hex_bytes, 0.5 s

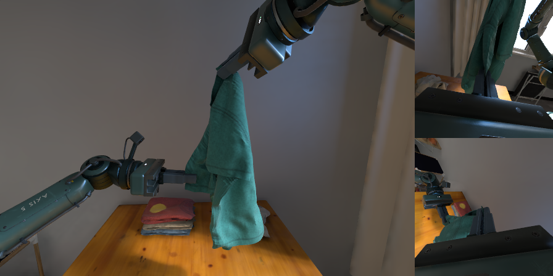R 35 -74 360, -56 34 76, 27 -79 55, 4. L -38 162 382, 100 8 4, 4 0 -100, 3. Base. Head -4 10. Camera 1265, 0 17 98, 100 0 0

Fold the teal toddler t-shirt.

61E7147888EA93B908F7089A85954482B5937FCF86800800800800800
